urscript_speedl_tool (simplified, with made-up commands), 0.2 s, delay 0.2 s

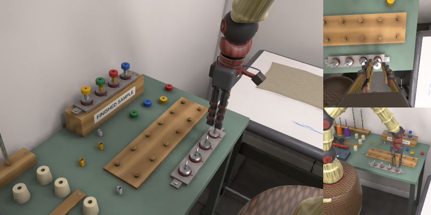R 203 543 682, 0 100 0, 54 0 84, 28. Camera 623, 4 60 80, 100 -7 0

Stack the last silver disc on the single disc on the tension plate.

speedl(in_tool([0.002, 0.003, 0.023, 0.00, 0.00, 0.00]), a=5)
rq_move(212)
